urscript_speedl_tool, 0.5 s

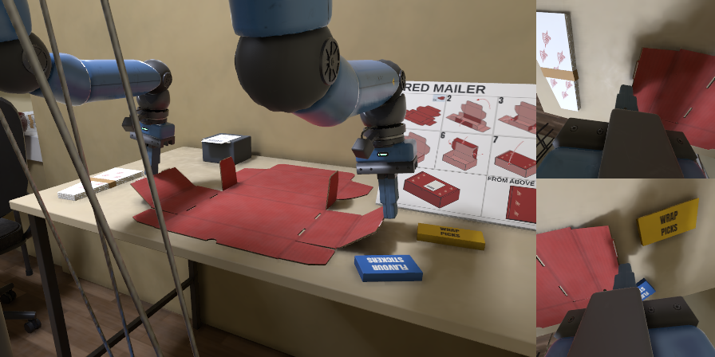R 218 265 645, 14 99 -7, 88 -16 -45, 0. L -284 265 907, -14 99 7, 88 16 -46, 0. Base. Camera 325, 0 30 95, 100 0 0

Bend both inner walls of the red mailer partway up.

speedl(in_tool([0.000, 0.007, 0.080, 0.22, 0.00, 0.00]), a=5) # right
rq_move(255) # right
speedl(in_tool([0.001, -0.007, 0.080, -0.22, -0.01, 0.00]), a=5) # left
rq_move(255) # left
set_base([0.000, 0.000, 0.000])
